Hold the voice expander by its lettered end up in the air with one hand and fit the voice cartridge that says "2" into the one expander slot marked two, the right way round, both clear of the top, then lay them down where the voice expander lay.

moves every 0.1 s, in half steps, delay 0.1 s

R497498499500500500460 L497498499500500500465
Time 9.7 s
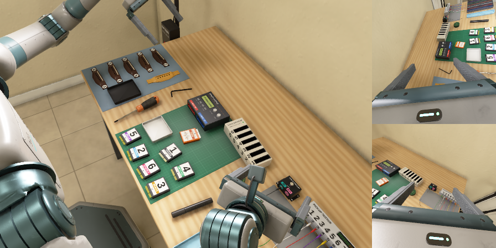C551 R550647325553559561579492439128e505660218 L482650478564567464436521426128e371652483

R495502504497502503460 L505502491
R492508512492506512460 L516508481500502500500
R489512520488508518468e548410500 L525514471498504501500
R487516520485510521500e552392501 L530518466498506501500
R486516519485510521500e551406514 L531518466499506503500
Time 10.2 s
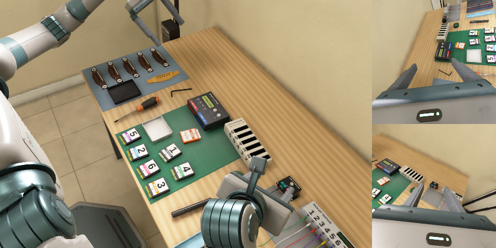C551 R549648327551565557578494437066e509654218 L485652475564567463435521426101e373653482

R485516517485512521500e552434533 L531516466499506503500
R482518520484512524500e560478568 L534518462499506503500
R480520525481514527500e570508599 L539522458497506503500
R476524531479514532500e574520619 L543524452496508502500
R469524536475516534500e574504625 L550528447497510503500
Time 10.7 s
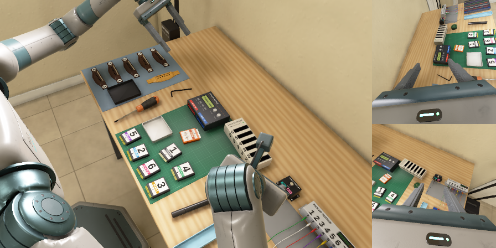C551 R547653331543578544572499431066e520642226 L492656468561568459432518429093e380655480

R465526540474518537500e569484623 L552530442497510503500
R456526541472518537500e563468617 L555530439497512503500
R450528542472520537500e554460607 L556532436497512503500
R443528540473520539500e546456602 L557532438495512504500
R435530542473520539500e539456596 L556532436495512504500
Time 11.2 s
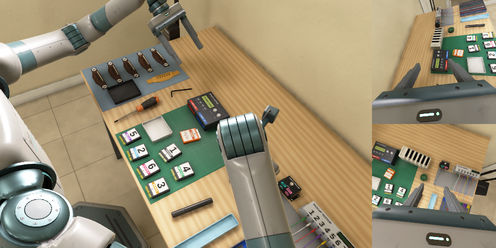C551 R539659339525594524563503422066e534640249 L503662457556569453426515434093e391657477

R429530542471520540500e534456594 L557532438495512504500
R419532546471518540500e530458589 L556532436497512503500
R412534549473520539500e524458592 L556532436497512503500
R401536553473520539500e520460593 L556532436498512505500
R388540560475518538500e516458599 L557532438496514506500
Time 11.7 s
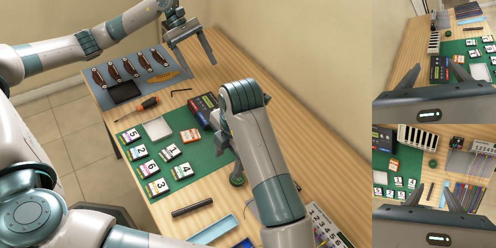C551 R525666348501600503551502414066e540631268 L515669444549569447420510440093e404659471

R381542568478516535500e514454598 L557530438495514504500
R376546572484512524500e508470605 L555534439495512504500
R375546574491508515500e502494607 L555532439497512503500
R373546575 L555532439497512503500
R371548576 L556532436497512503500
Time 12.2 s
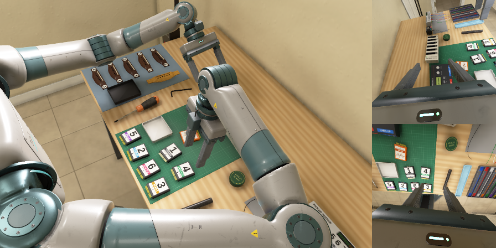C551 R501675362482598491542499409066e543624288 L527676432541569440415506448093e418659463

R373548575 L556532436497510503500
R373548575 L557532438497510503500
R374548577 L555534439497510503500
R376550578 L554536441497510503500
R382554576 L551542445499508503500
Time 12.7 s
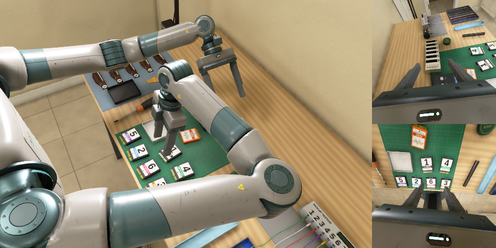C551 R477685377482598490542499409066e539630313 L538683420534568435411502455093e432657453

R394558569 L543548452499506503500
R413562557 L531552464501504502500
R436564543 L519548477
R463558526 L508540488
R481546512 L502530495
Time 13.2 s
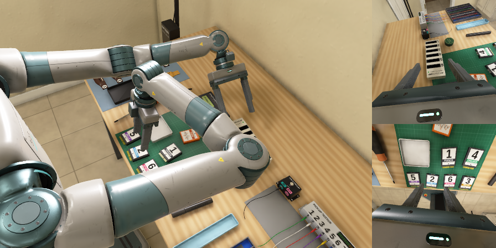C551 R459697389481598490542499409066e530639334 L546693412530568433409500459093e441655442

R493528503 L501516497500500500500
hold
hold
L497498499
hold
hold
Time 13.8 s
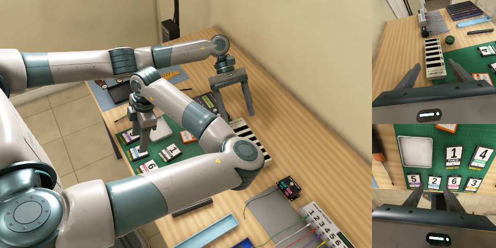C551 R457702390481598491542500409066e528643336 L546696412530568433409500459093e442656441

hold
L495498498
R497496499 L495496498
L495496498
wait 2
R496510495 L498512494
